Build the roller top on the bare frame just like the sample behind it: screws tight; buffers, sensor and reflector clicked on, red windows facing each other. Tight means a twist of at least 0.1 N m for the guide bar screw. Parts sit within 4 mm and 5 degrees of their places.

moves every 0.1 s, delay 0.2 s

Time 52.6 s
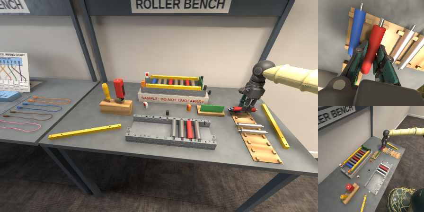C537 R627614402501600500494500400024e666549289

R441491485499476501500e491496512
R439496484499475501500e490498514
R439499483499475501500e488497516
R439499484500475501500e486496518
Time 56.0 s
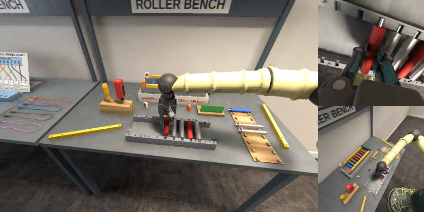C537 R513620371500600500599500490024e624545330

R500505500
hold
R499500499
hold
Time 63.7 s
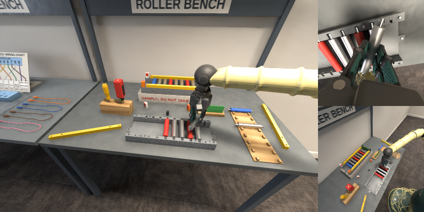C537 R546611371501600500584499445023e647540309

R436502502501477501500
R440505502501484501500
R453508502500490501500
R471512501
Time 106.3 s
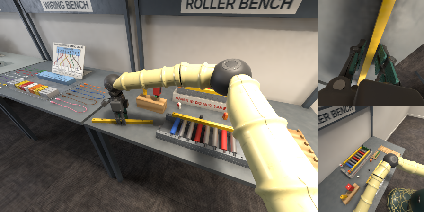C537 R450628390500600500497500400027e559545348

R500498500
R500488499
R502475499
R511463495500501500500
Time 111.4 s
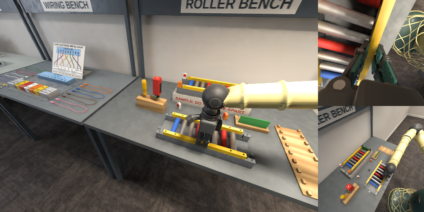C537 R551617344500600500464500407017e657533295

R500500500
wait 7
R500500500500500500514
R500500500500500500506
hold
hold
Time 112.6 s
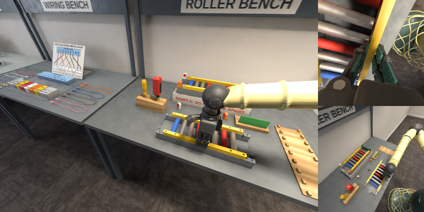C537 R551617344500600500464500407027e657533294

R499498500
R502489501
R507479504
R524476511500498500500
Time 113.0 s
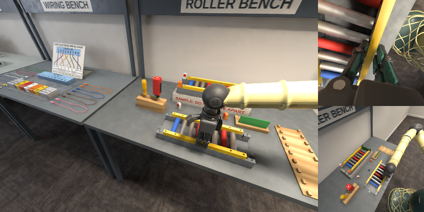C537 R551617344500600500464500407024e657533294

R543480518500495500500
R556487523500490500500
R560493525500487500500e525519470
R560497525500485500500e522521474
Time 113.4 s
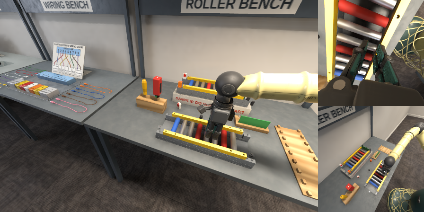C537 R564607350500600500469500405024e662532286

R561500526500484499500e518518477
R562500526500484499500e514516481
R561501526500485499500
R561501526501485499500
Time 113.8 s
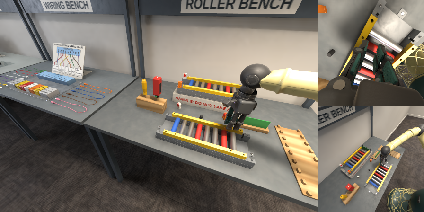C537 R590606361499600500491500400024e672540274

R561501526501484499500
R561500526501484500500
R561501527500484499500
R561504527500485499500
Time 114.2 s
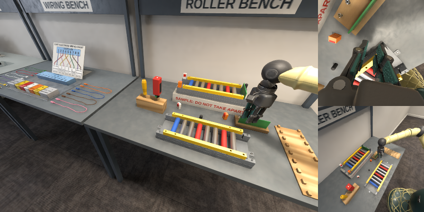C537 R617606372499600500514500401024e676546268

R560508526501485499500e502512503
R555515523501488499500
R547522520501492499500
R529524514
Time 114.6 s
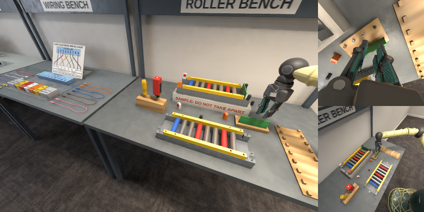C537 R643608383499600500535500406024e677550268

R512524506
R502515501
R499505500500499499500
hold
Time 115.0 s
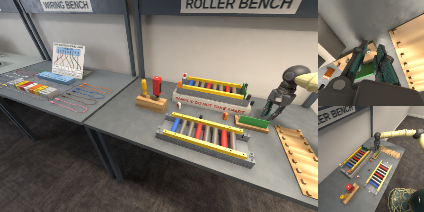C537 R654618388499600500540500408024e677554270

hold
R499506501
R499511502501500499500
R499513502
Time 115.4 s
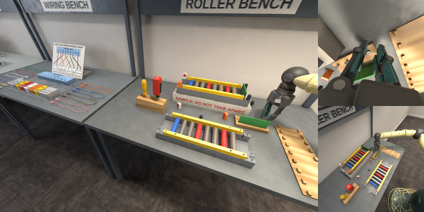C537 R654619388500600500541500409024e677555270

R499511501
hold
R499502500
hold
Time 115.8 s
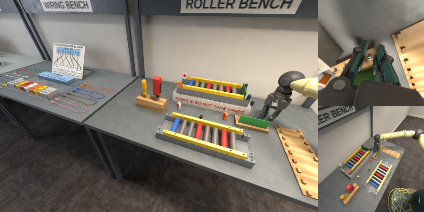C537 R654624389500600500541500409024e677556271

hold
R500499500500500500485
hold
hold
R499500499
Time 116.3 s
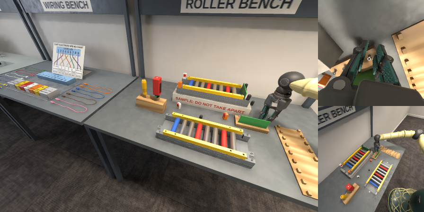C537 R654624389500600501541500409017e677556271

R499498499500500500497
R499487500
R498474499
R492460494
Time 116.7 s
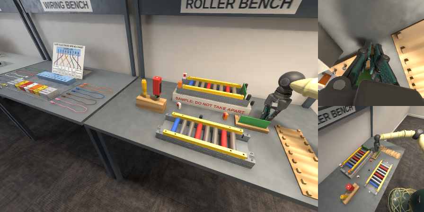C537 R654623388500600500541500409010e677556271

R485453487e501487490
R474457476
R464467467
R458477461
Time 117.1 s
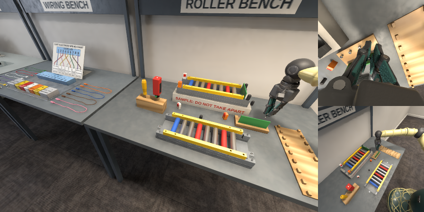C537 R650607384500600501541501409010e678551268

R455486458
R453494456
R453498456
R452500456e504501485
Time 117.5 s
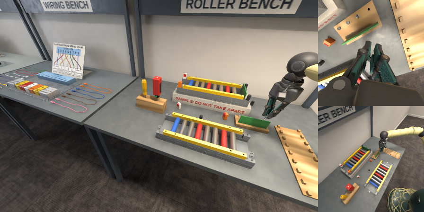C537 R632598368501600502541501409010e680548258

R452500455e504503487
R453502455
R454504457
R457507460
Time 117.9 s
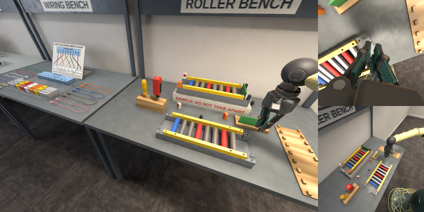C537 R612598348501600502541501409010e682548251

R462511465
R474515476
R486516487
R494511495
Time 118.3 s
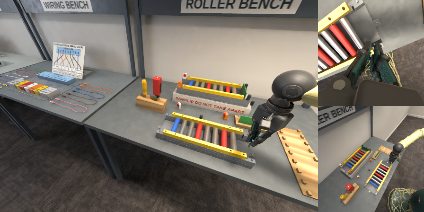C537 R595602333501600501541501409010e682547249

R498504499499500501500
hold
hold
R500501500
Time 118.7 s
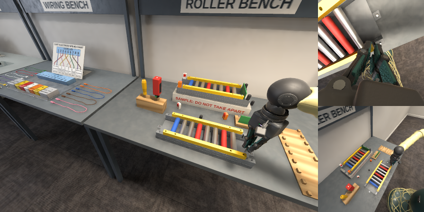C537 R593605331500600500541500409010e682547250

R500504499
R499505499
R499506500
R499506500
R499505500
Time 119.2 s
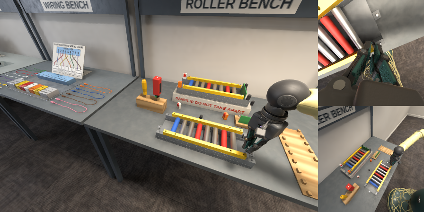C537 R593607330500600500541500409010e682548250

R499505500
R499505500
R499505500
R500505500
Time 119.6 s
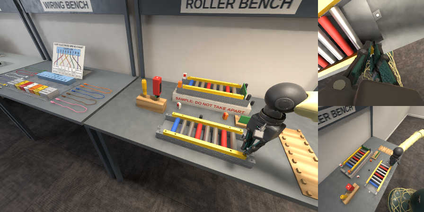C537 R593609331500600500541500409010e682549250

R500506500
R499506500
R499505499
R499505499
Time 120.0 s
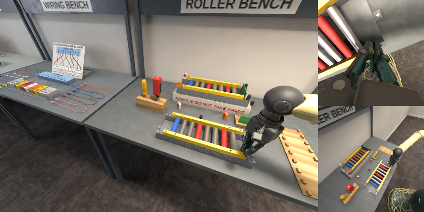C537 R593612331500600500541500409010e682549250

R500505500e501506501
R500504500
R499501501500500501505
R499500500500500500500
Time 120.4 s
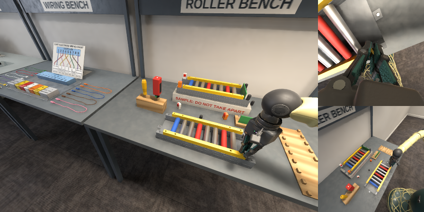C537 R593614330500600500541500409010e683551251

R499500501
hold
hold
hold
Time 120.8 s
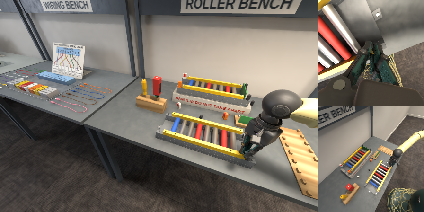C537 R593615330500600500541500409010e683551251

hold
R499500501500500500514
R499500501500500500512
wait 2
R500499501
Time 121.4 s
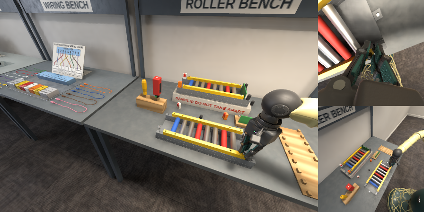C537 R593614330500600500541500409022e683551251

R503490504
R508482510
R519481523
R531486537
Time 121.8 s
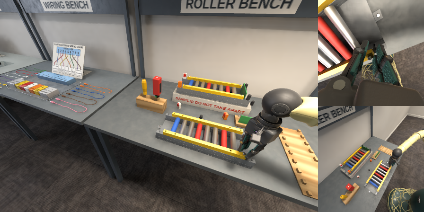C537 R594613331500600500541500409022e683551251

R538493545
R540497548
R540499549e496502517
R541499550e496504519
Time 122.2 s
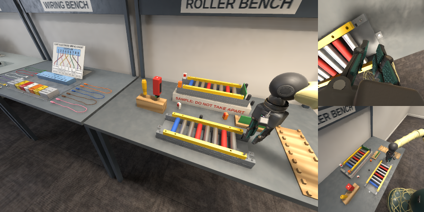C537 R605607345499600499541500409022e682549252

R541501549e494501521
R541502549e493499522
R541505549
R540508548
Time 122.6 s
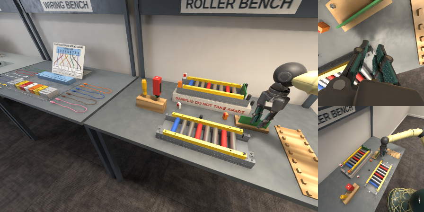C537 R623606366499600499541499409022e680549261

R535516543
R529522535
R517524521
R507522508
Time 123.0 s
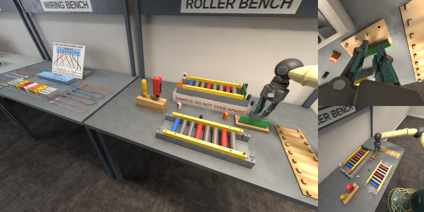C537 R640610386499600499541499409022e676550272

R501514501
hold
hold
hold
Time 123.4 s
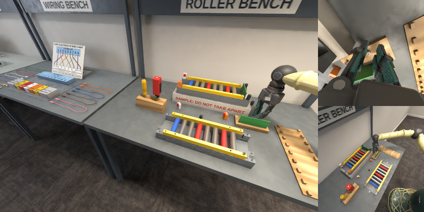C537 R645619392500600499541499409022e674553276

R499505501
R499510501
R499512500
R499510500
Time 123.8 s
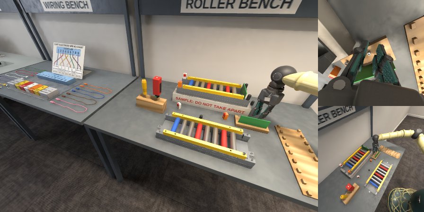C537 R645619392500600500541500409022e675553276

R499506499
hold
R500500500
hold
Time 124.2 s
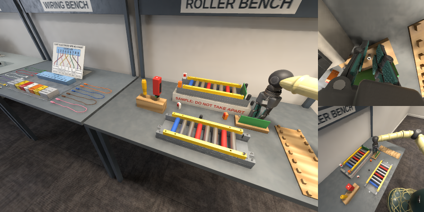C537 R645624392500600500541500409022e675555276

hold
hold
R499499500500500500486
hold
hold
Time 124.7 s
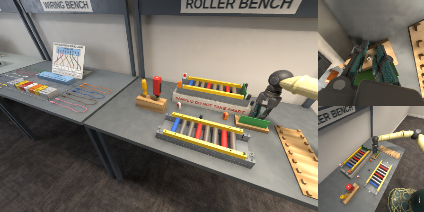C537 R645624392500600500541500409022e675555277

hold
R499492500
R499480500
R495465496
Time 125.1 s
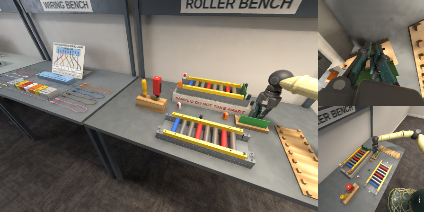C537 R645624392500600500541500409010e675555277

R487453490e500486492
R475453482
R461465473
R451479465500500500500
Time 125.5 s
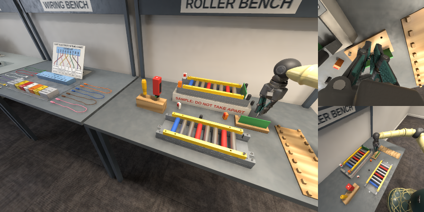C537 R641608389500600500541500409010e675550274

R446490461
R448498462
R451504465
R460509472e502503498
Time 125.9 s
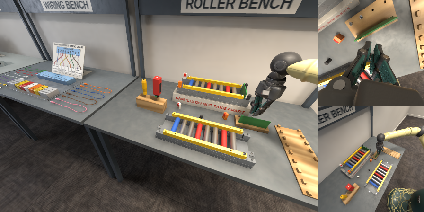C537 R621600374500600501541501409010e676545268

R474513481
R487513490
hold
R498502499
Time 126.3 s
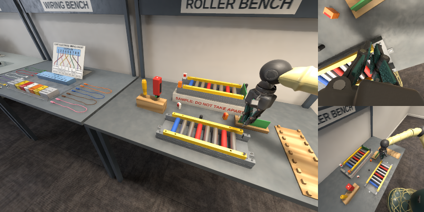C537 R607604364500600501541501409010e677545266

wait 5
R500500500
hold
hold
hold
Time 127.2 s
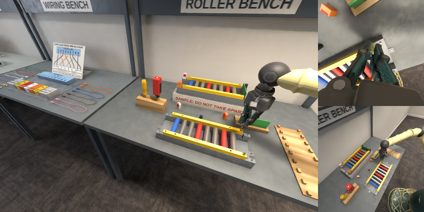C537 R606605363500600500541500409010e677546266

R499501500
R499503500
R500505500501500500500
R500506499
R500505499501500500500
R499505500
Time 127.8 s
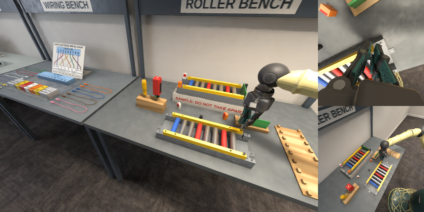C537 R606607364500600501541501409010e677547266

R499506500
R499506500
R500505500
R500505500
